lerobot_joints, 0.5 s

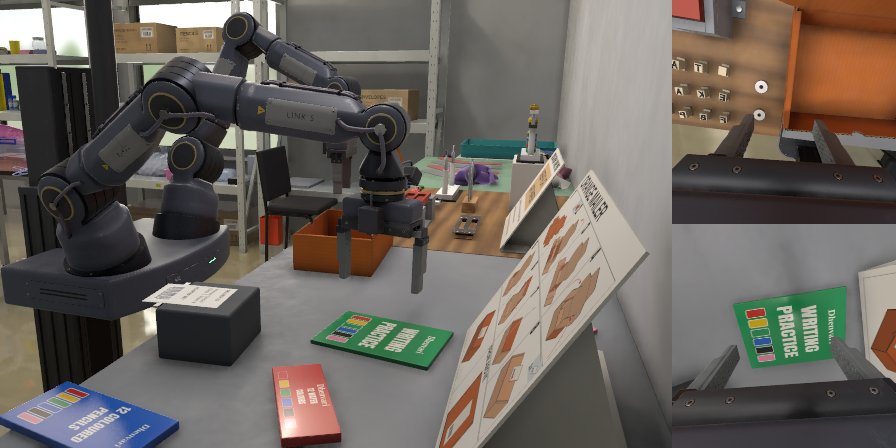R joints 4 56 9 43 -28 83 -71, 648 -251 914, -1 0 -100, 97 -22 -1, 110. L joints 0 15 2 102 -23 65 15, 429 256 957, 0 0 -100, 5 -100 0, 70. Torso joints 456. Base. Camera 837 -1050 1195, -30 92 -24, 95 31 1
{"right_j1.pos": 3.6, "right_j2.pos": 56.0, "right_j3.pos": 9.4, "right_j4.pos": 43.3, "right_j5.pos": -27.9, "right_j6.pos": 83.0, "right_j7.pos": -71.5, "right_grip.pos": 100, "left_j1.pos": 0.1, "left_j2.pos": 15.3, "left_j3.pos": 1.9, "left_j4.pos": 102.2, "left_j5.pos": -23.1, "left_j6.pos": 64.7, "left_j7.pos": 14.7, "left_grip.pos": 64, "t1.pos": 455.8, "forward.pos": 0.0, "left.pos": 0.0, "turn_left.pos": 0.0}

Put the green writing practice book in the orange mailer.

{"right_j1.pos": 4.6, "right_j2.pos": 58.1, "right_j3.pos": 9.8, "right_j4.pos": 39.1, "right_j5.pos": -28.5, "right_j6.pos": 84.0, "right_j7.pos": -77.0, "right_grip.pos": 100, "left_j1.pos": 0.1, "left_j2.pos": 15.3, "left_j3.pos": 1.9, "left_j4.pos": 102.2, "left_j5.pos": -23.0, "left_j6.pos": 64.8, "left_j7.pos": 14.7, "left_grip.pos": 64, "t1.pos": 455.8, "forward.pos": 0.0, "left.pos": 0.0, "turn_left.pos": 0.0}
